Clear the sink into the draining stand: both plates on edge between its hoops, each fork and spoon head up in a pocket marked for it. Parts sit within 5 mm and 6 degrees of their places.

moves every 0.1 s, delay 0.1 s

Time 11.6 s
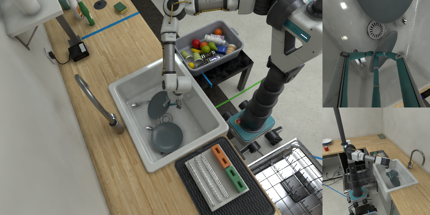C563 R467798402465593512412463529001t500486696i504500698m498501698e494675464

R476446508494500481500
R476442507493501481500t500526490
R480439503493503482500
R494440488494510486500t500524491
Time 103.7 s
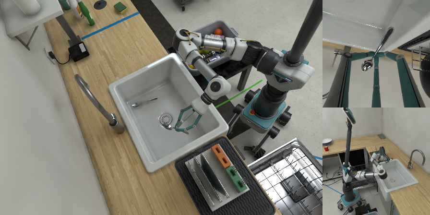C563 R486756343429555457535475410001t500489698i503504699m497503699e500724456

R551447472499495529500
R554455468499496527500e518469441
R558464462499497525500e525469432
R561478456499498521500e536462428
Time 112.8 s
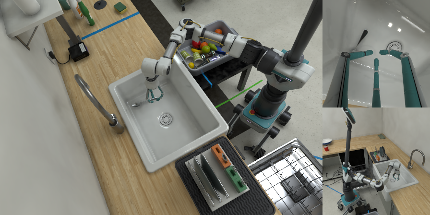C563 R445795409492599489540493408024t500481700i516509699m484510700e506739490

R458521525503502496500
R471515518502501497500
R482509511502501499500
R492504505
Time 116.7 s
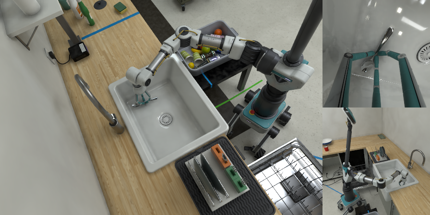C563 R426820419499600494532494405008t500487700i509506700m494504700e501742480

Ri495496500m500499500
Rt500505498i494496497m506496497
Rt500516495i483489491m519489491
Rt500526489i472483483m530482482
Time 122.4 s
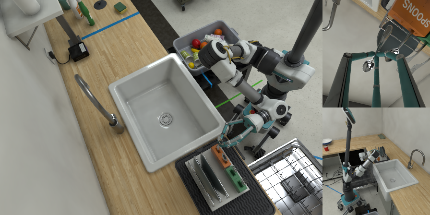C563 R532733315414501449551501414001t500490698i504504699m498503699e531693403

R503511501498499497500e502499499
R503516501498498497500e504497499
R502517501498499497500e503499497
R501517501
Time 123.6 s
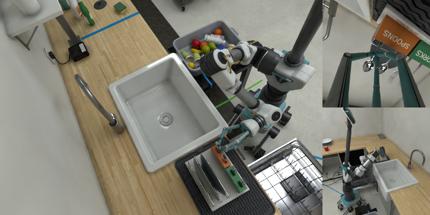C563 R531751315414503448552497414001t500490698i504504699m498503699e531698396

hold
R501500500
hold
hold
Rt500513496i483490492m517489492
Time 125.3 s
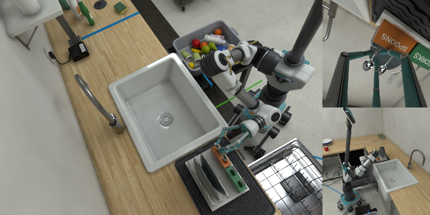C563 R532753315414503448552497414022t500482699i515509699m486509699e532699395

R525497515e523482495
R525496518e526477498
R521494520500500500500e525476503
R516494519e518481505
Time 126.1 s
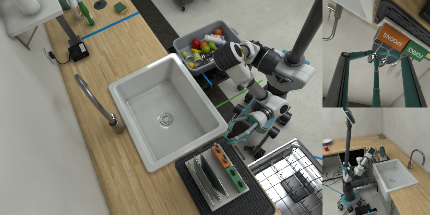C563 R542751324415503448552497415022t500482699i515509699m486509699e545687394

hold
hold
hold
hold
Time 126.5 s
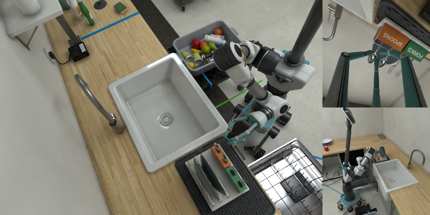C563 R542751324415503448552497415022t500482699i515509699m486509699e544687394

hold
hold
hold
hold
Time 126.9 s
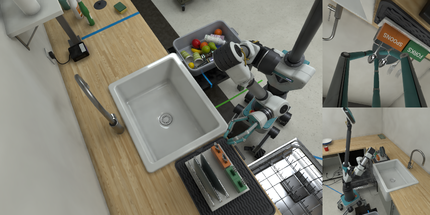C563 R542751324415503448552497415022t500482699i515509699m486509699e544687394

done
